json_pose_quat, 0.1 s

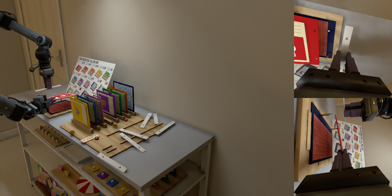R 343 -30 95, 86 50 -6, 0 12 99, 5. L 408 168 114, 1 0 -100, 0 100 0, 19. Base. Camera -167 -1313 555, 66 67 -34, 71 -71 -1
{"right": {"position": [0.343, -0.030, 0.095], "rotation": [0.374, 0.330, 0.648, 0.576], "gripper": 0.005}, "left": {"position": [0.408, 0.168, 0.114], "rotation": [0.004, -0.001, 1.000, 0.001], "gripper": 0.019}, "base": [0.000, 0.000, 0.000]}

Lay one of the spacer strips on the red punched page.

{"right": {"position": [0.343, -0.028, 0.091], "gripper": 0.000}, "left": {"gripper": 0.014}}
